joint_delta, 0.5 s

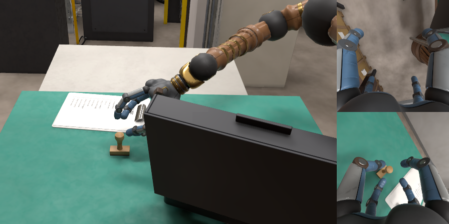R joints 30 55 -84 84 16 -52 141, 930 -41 114, 78 18 -60, 23 -97 0, 65, tips 0 -42 179, 43 0 179, 0 43 179, -43 0 179. L joints -7 92 90 123 -87 -93 3, 420 613 278, 10 -3 -99, 47 -88 7, 195, tips 0 110 179, 110 0 179, 0 -110 179, -110 0 179. Torso joints 402. Camera 885 917 814, -6 -82 -56, -100 4 5

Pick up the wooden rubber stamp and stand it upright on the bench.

R480489502451487536503486t500506498i491500498m500491498r509500498 L500500501500500500500500
